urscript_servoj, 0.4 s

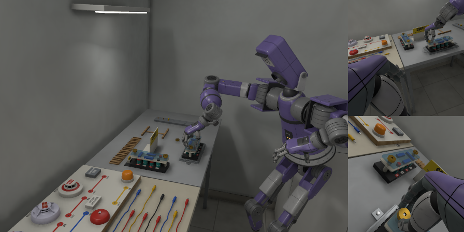R joints 124 54 -108 121 46 -78 97, 519 -207 907, 2 0 -100, 93 -36 2, 16, tips 13 31 124, 24 61 125, 7 63 126, -10 43 56. L joints 116 96 -74 115 129 -73 -13, 361 297 1062, -27 -32 -91, -76 65 0, 96, tips 15 12 123, 21 -106 124, 4 -106 125, -13 -107 122. Torso joints 400. Base. Camera 1233 985 1582, -42 -84 -35, -90 43 5
servoj([2.1568, 0.9466, -1.8897, 2.1135, 0.8039, -1.3571, 1.6940]) # right
rq_move(212) # right
set_thumb([0.013, 0.031, 0.124]) # right
set_index([0.024, 0.061, 0.125]) # right
set_middle([0.007, 0.063, 0.126]) # right
set_ring([-0.010, 0.043, 0.056]) # right
servoj([2.0268, 1.6721, -1.2954, 2.0060, 2.2560, -1.2773, -0.2349]) # left
rq_move(0) # left
set_thumb([0.015, 0.012, 0.123]) # left
set_index([0.021, -0.106, 0.124]) # left
set_middle([0.004, -0.106, 0.125]) # left
set_ring([-0.013, -0.107, 0.122]) # left
set_torso([0.400])
set_base([0.000, 0.000, 0.0000])

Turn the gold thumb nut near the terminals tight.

servoj([2.1254, 0.8536, -1.8490, 2.0706, 0.8508, -1.5606, 1.9235]) # right
rq_move(251) # right
set_thumb([0.020, 0.052, 0.117]) # right
set_index([0.022, 0.050, 0.122]) # right
set_middle([0.006, 0.050, 0.121]) # right
servoj([2.0266, 1.6728, -1.2957, 2.0070, 2.2563, -1.2767, -0.2348]) # left
